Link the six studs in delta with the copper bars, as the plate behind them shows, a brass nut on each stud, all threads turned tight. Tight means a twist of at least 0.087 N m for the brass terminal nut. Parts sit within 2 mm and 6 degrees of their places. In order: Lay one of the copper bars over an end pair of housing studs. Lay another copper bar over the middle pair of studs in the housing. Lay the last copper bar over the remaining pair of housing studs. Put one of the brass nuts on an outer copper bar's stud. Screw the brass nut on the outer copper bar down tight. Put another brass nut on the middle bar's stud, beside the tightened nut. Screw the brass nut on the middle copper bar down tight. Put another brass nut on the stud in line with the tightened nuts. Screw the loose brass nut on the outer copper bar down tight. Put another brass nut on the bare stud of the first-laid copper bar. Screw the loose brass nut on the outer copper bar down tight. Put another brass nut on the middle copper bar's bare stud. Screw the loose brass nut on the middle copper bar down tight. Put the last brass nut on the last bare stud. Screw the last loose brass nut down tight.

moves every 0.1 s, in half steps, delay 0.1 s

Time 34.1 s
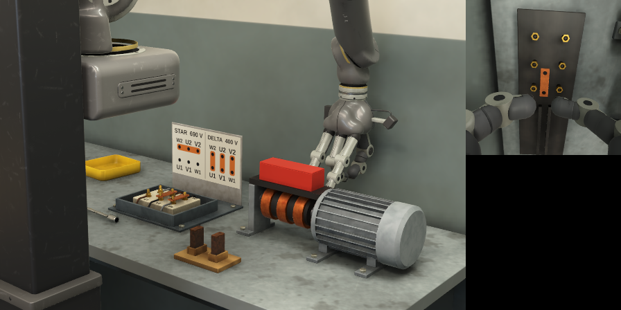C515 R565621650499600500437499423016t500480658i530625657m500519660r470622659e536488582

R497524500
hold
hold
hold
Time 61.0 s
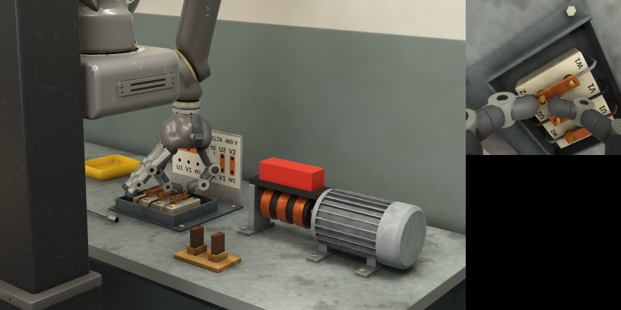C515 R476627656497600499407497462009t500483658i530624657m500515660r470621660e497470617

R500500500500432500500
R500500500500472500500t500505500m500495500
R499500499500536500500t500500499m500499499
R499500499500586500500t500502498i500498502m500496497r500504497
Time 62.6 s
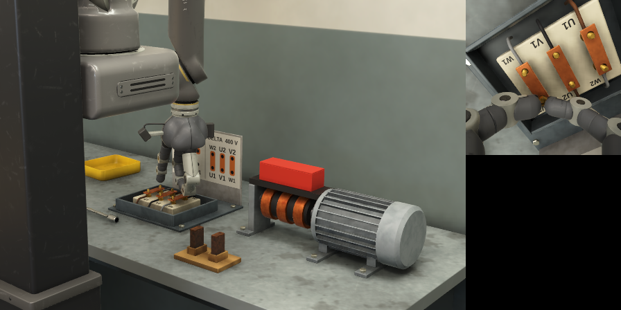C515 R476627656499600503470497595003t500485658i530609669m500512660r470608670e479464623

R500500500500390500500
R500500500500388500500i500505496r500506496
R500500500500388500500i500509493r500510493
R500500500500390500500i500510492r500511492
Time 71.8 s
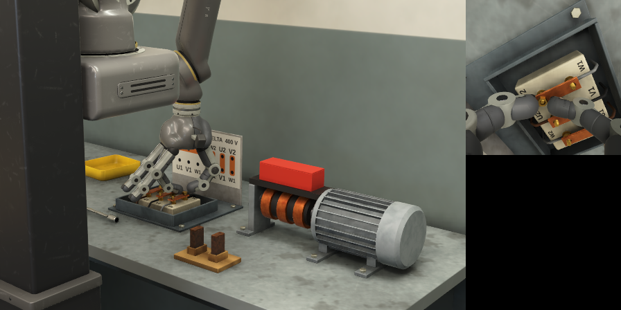C515 R476627656497600499410497457009t500482658i530619662m500514660r470623659e496470617

R500500500500440500500
R500500500500492500500m500494500
R499500499500556500500t500500499m500498499
R499502499500594500500t500502497i500499500m500494496r500501499
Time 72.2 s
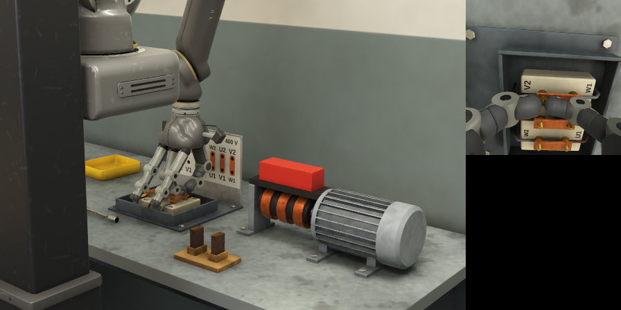C515 R476627656498600498435497424002t500486659i530623658m500511661r470622659e500471616

R500502500500604500500t500505496i500495504m500492494r500497503
R500500500500606500500t500506496i500492507m500491494r500493506
R500500500500608500500i500493506m500491495r500491507
R500500500500610500500i500494504r500491507
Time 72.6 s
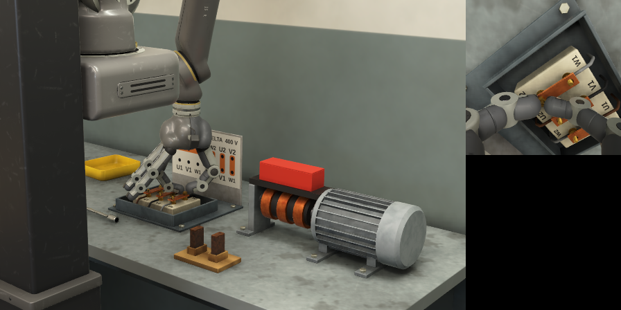C515 R476628656497600500401497490003t500485658i530616664m500511660r470619662e493468618

R501500501500608500500i500495504r500493505
R501500501500608500500
R503500500500608500500
R503500500500598500500t500503498i500499500m500494497
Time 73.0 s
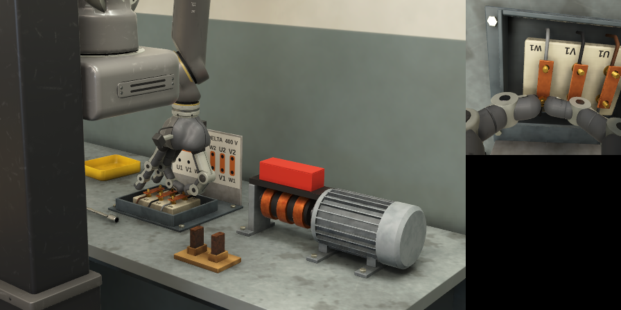C515 R476628656498600502427497568003t500485658i530608670m500511660r470609669e483466622

R501500499500568500500t500501500i500499501m500499500r500501499
R501500499500520500500t500499500m500501500r500502499
R501500499500452500500t500497500i500499501m500503500
R501500499500404500500i500500501
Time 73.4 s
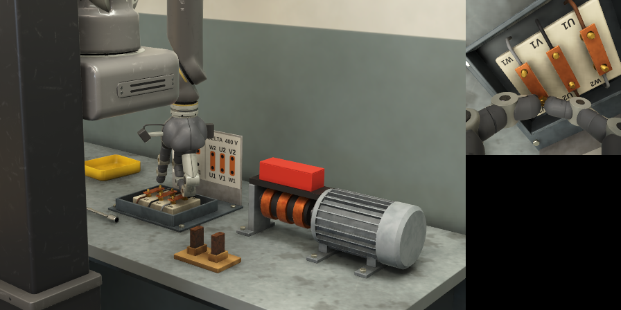C515 R476628657499600503469497595003t500485658i530608670m500511661r470610669e477465623

R501500499500390500500t500498500
R500500500500388500500i500503498m500502500r500502498
R499500501500388500500i500508495r500506496
R500500500500390500500r500510492
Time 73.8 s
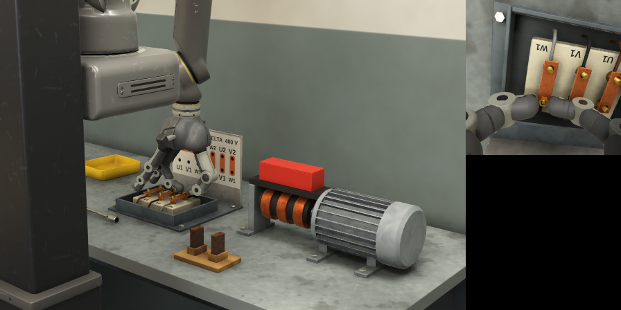C515 R476628656497600502410497543008t500483658i530608670m500514661r470611668e487466620

R501500499500392500500i500506495r500510492
R500500500500394500500i500506496r500508494
R499500499500394500500i500505496r500505496
R500500500500400500500t500505500i500510491m500494500r500503497
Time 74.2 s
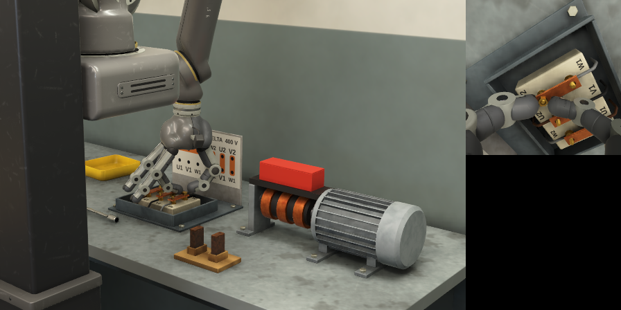C515 R476628656497600499408497461009t500483658i530614666m500515661r470622659e497470617

R500500500500428500500r500501499
R500500500500468500500t500505500m500494500
R499500499500530500500t500500499m500498499
R499500499500580500500t500502498i500499501m500495497r500498502
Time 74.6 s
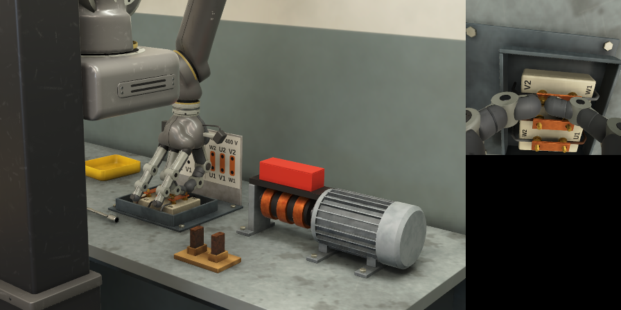C515 R476627656498600497441497419003t500485659i530624658m500511661r470625657e501472615

R500502500500602500500t500504497i500495505m500492495r500494505
R500500500500606500500t500506496i500493506m500491494r500493506
R500500500500608500500i500492506m500491495r500492506e457482515
R500500500500610500500i500492506r500492506
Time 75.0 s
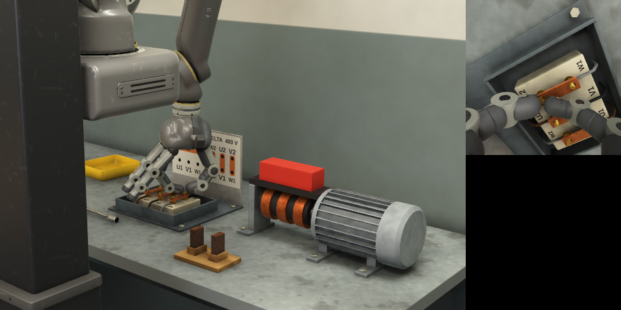C515 R476628656497600499403497477002t500485658i530620661m500511661r470620661e495469618

R501500501500612500500i500492506m500490495r500492506
R501500501500612500500i500492505r500492505
R501500501500610500500i500492505r500492505
R503500500500610500500t500505497i500494504m500492496r500494504
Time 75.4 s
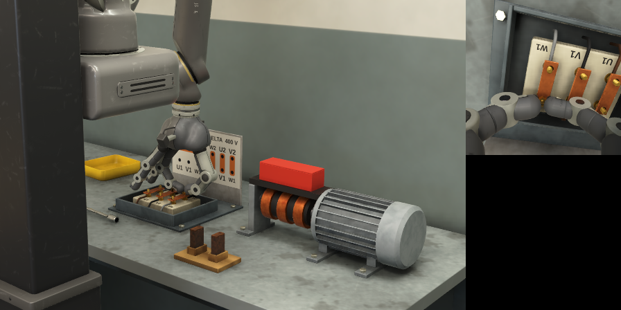C515 R476628656497600502420497559002t500485658i530610668m500511661r470610668e485466621

R503500500500586500500t500502499i500501500m500496498r500501500
R501500499500552500500t500499500i500505497m500501500r500505497
R501500499500524500500t500498500m500502500
Rt500496500m500503500
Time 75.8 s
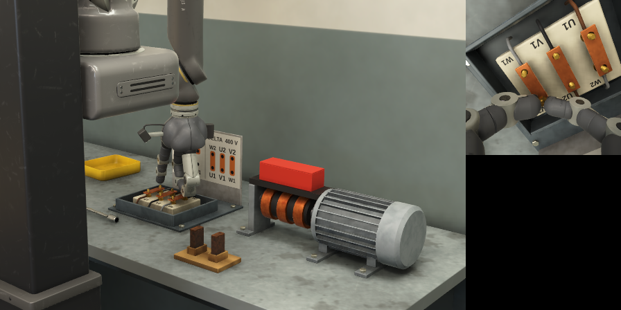C515 R476628657499600503474497597003t500485658i530609669m500512661r470609669e477465623

R500500500500500500500t500498500
Ri500505497m500503500r500505496
R500500500500496500500i500509493r500509493
R499500499500460500500i500510492m500501500r500510492
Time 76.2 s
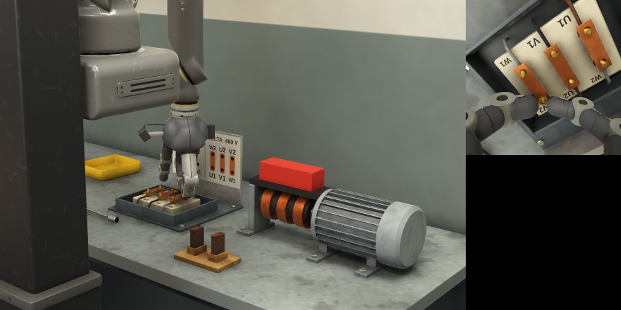C515 R476628656499600503476497597008t500483658i530612667m500514661r470612667e477465623

R499500499500416500500i500508493r500508493
R500500500500394500500m500499499r500506495
R500500500500390500500i500503497
R500500500500390500500i500502498
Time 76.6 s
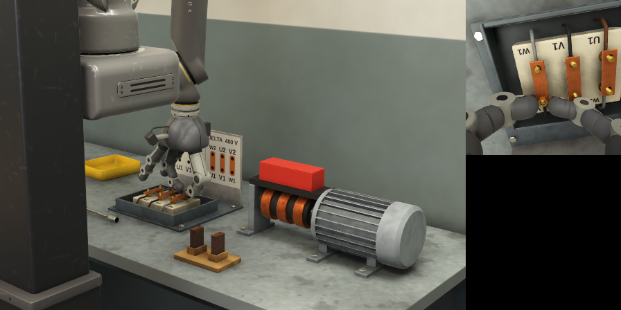C515 R476628656498600502429497570009t500483658i530622659m500515661r470622659e483466622

R500500500500390500500
R501500499500394500500
R501500499500396500500
R500500500500396500500
